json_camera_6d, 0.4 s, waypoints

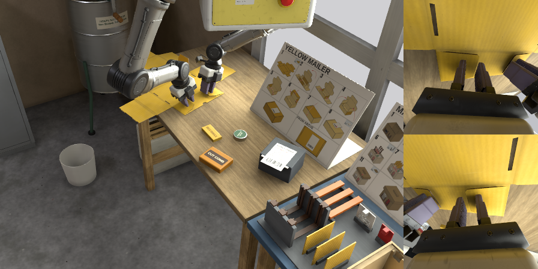R 22 -191 1812, -22 86 47, 69 -20 69, 22. L -59 -141 1753, 20 60 78, 70 -64 31, 22. Base. Camera 1059, 1 -76 -65
{"right": {"position": [0.022, -0.191, 1.812], "rotation": [-0.685, -0.477, 0.550, 0.694, -0.197, 0.693], "gripper": 0.022}, "left": {"position": [-0.059, -0.141, 1.753], "rotation": [-0.687, -0.478, 0.547, 0.698, -0.644, 0.314], "gripper": 0.022}, "base": [0.000, 0.000, 0.000]}

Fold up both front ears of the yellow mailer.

{"right": {"position": [0.021, -0.191, 1.812], "rotation": [-0.685, -0.478, 0.551, 0.694, -0.197, 0.692], "gripper": 0.022}, "left": {"position": [-0.059, -0.141, 1.754], "rotation": [-0.687, -0.479, 0.546, 0.698, -0.644, 0.314], "gripper": 0.022}, "base": [0.000, 0.000, 0.000]}
